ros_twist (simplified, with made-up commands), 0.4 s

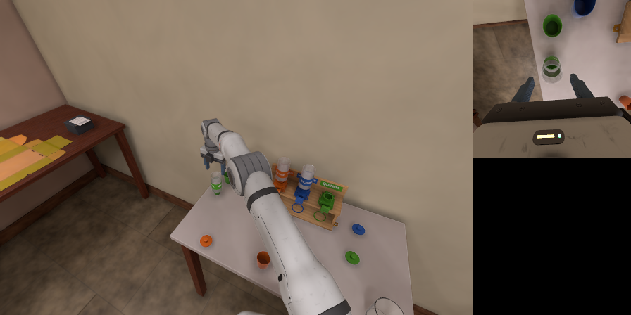R 697 400 168, -1 -1 -100, -28 -96 1, 74. Base. Camera 7 166 856, 75 14 -65, 19 -98 0

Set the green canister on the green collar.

twist: {linear: {x: 0.000, y: 0.000, z: -0.023}, angular: {x: 0.00, y: 0.00, z: 0.00}}
gripper: {position: 0.074}
cmd_vel: {linear: {x: 0.000, y: 0.000}, angular: {z: 0.000}}
